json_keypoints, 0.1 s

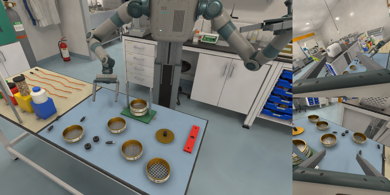R 491 -362 97, 77 12 -62, 15 -99 0, 128. L 494 359 557, 51 -86 -8, -84 -48 -27, 128. Base. Camera 1293 21 712, -81 -12 -57, -16 99 2
{"right": {"points": [398.4, -375.9, 172.0, 480.0, -288.6, 97.4, 502.2, -434.6, 96.9]}, "left": {"points": [432.2, 462.1, 566.5, 431.7, 324.1, 537.4, 555.6, 394.7, 577.2]}, "base": [0.0, 0.0, 0.000]}

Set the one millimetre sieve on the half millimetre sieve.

{"right": {"points": [452.3, -364.3, 178.6, 518.3, -263.0, 106.1, 566.7, -402.6, 105.7]}, "left": {"points": [432.3, 462.2, 566.6, 431.7, 324.3, 537.4, 555.6, 394.8, 577.3]}, "base": [-0.1, 0.2, 0.000]}
